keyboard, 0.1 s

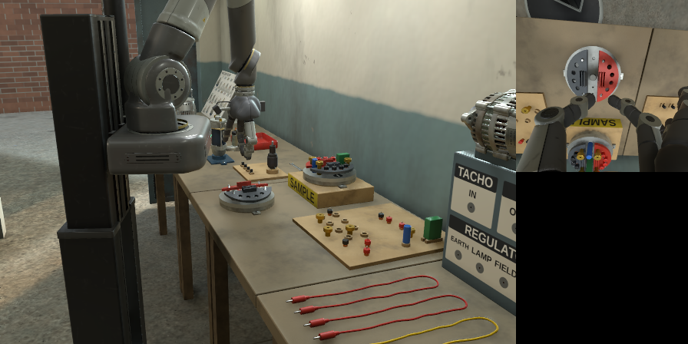R -43 383 1498, 0 100 2, -34 -2 94, 21, tips 0 -24 176, 30 124 157, 0 21 178, -30 124 157. Base. Camera 1353, 0 29 96, 100 1 0

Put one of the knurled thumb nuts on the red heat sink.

> d1
